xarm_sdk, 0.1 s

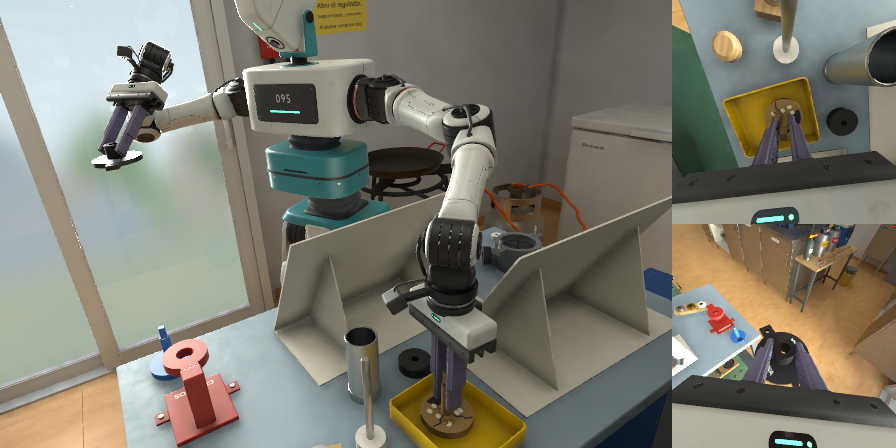R 501 -196 373, 73 18 -66, 24 -97 0, 39. L 504 578 53, 0 0 -100, -47 -88 0, 17. Base. Camera 988 761 574, -73 -55 -41, -57 82 -8
right.set_servo_cartesian([501.2, -196.5, 372.7, -179.8, -48.5, 13.8])
right.set_gripper_position(259)
left.set_servo_cartesian([504.1, 577.9, 53.2, 180.0, -0.3, -28.1])
left.set_gripper_position(113)
base.move(0.0, 0.0, 0.0)

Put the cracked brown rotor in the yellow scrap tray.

right.set_servo_cartesian([501.2, -196.3, 373.2, -179.8, -48.5, 13.8])
right.set_gripper_position(204)
left.set_servo_cartesian([504.0, 578.0, 52.2, 179.9, -0.3, -28.0])
left.set_gripper_position(306)
